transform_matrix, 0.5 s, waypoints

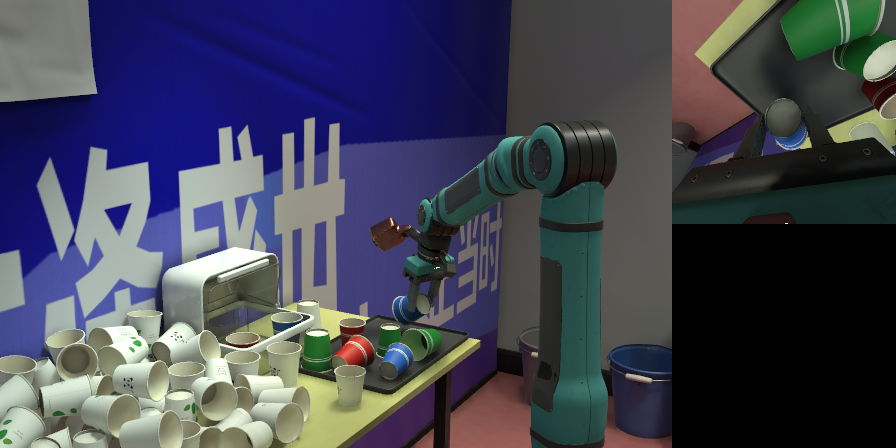R 474 -423 810, 22 -11 -97, 48 88 1, 49. Camera -174 1451 1462, 41 -88 -23, -91 -42 0
matrix: -0.849 0.482 0.217 0.474 0.468 0.876 -0.113 -0.423 -0.244 0.005 -0.970 0.810; gripper: 0.049

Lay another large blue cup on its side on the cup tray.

matrix: -0.712 0.273 0.647 0.503 0.202 0.962 -0.184 -0.426 -0.673 0.000 -0.740 0.785
